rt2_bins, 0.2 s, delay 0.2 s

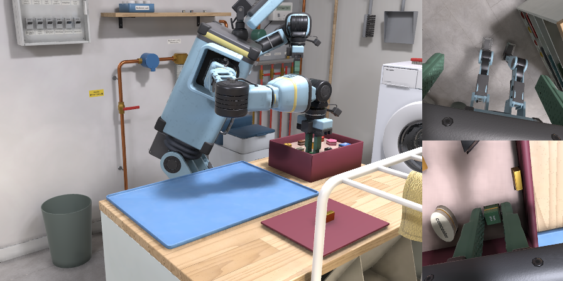R 389 -397 83, 0 0 -100, 69 -72 0, 22. L 342 129 271, 0 0 -100, 0 -100 0, 110. Base. Camera 267 -1805 535, -15 95 -29, 99 15 0

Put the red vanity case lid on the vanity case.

0 128 120 145 128 128 128 204 128 128 128 128 128 128 0 128 128 128
